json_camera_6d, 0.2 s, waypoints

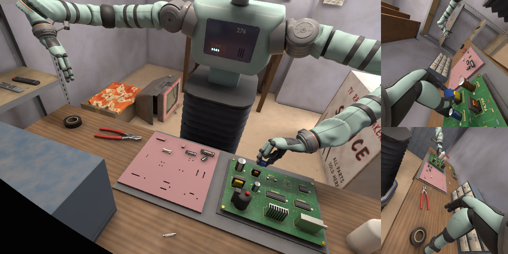R -432 -188 681, -11 77 63, 65 53 -54, 81, tips 13 -10 103, 18 89 104, 3 90 105. L 218 104 588, -52 77 38, 85 42 32, 6, tips 13 -27 105, 13 -54 105, 5 -38 53. Camera 525, 11 -78 -62
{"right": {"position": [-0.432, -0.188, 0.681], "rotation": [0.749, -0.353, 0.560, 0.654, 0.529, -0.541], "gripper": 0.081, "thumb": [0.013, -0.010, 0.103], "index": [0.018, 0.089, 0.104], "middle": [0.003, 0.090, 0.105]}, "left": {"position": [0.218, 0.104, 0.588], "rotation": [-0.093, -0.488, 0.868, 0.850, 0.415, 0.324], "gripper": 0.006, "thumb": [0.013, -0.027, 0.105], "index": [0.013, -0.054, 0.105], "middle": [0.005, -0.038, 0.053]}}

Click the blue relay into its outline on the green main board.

{"right": {"position": [-0.433, -0.188, 0.681], "rotation": [0.749, -0.353, 0.560, 0.654, 0.529, -0.541], "gripper": 0.081, "thumb": [0.013, -0.010, 0.103], "index": [0.018, 0.089, 0.104], "middle": [0.003, 0.090, 0.105]}, "left": {"position": [0.248, 0.110, 0.585], "rotation": [-0.016, -0.291, 0.957, 0.885, 0.440, 0.149], "gripper": 0.000, "thumb": [0.014, -0.044, 0.099], "index": [0.015, -0.039, 0.100], "middle": [0.005, -0.038, 0.053]}}
